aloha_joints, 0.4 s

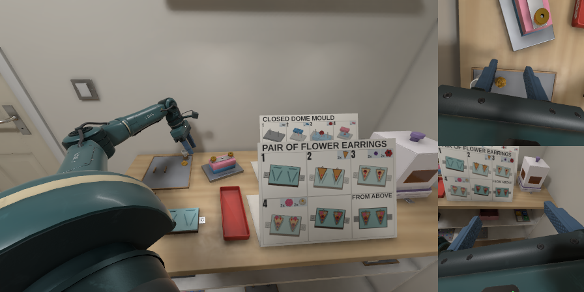R joints -18 50 76 138 -67 82 -32, 299 -342 1128, 77 54 -34, 64 -67 38, 110. L joints 55 80 -48 66 -77 85 -67, 446 576 908, 25 -30 -92, -77 -64 -1, 47. Torso joints 334. Base. Head 44 31. Camera 94 63 1286, 62 60 -51, 70 -72 0
[0.955, 1.400, -0.840, 1.147, -1.343, 1.478, -1.177, 0.42, -0.312, 0.875, 1.329, 2.404, -1.169, 1.436, -0.554, 1.00, 0.334, 0.000, 0.000, 0.000, 0.769, 0.540]

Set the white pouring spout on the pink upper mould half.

[0.777, 1.708, -1.012, 1.396, -1.145, 0.829, -0.524, 0.42, -0.312, 0.881, 1.329, 2.403, -1.169, 1.435, -0.550, 1.00, 0.333, 0.000, 0.000, 0.000, 0.766, 0.540]
